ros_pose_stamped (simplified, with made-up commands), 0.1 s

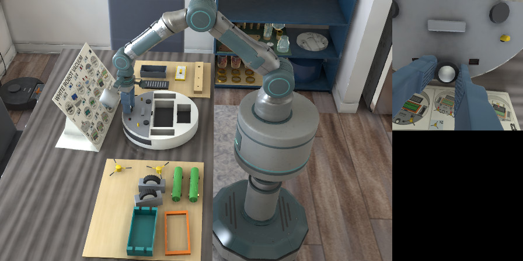R 638 -21 854, 2 10 -99, 23 97 10, 32. Base. Camera 337 1475 2103, 0 -74 -67, -100 -2 2
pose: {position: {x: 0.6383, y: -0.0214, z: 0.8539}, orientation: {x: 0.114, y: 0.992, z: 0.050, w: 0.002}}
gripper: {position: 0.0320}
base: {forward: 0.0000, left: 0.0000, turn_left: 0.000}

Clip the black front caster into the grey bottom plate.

pose: {position: {x: 0.6377, y: -0.0215, z: 0.8447}, orientation: {x: 0.114, y: 0.992, z: 0.050, w: 0.002}}
gripper: {position: 0.0210}
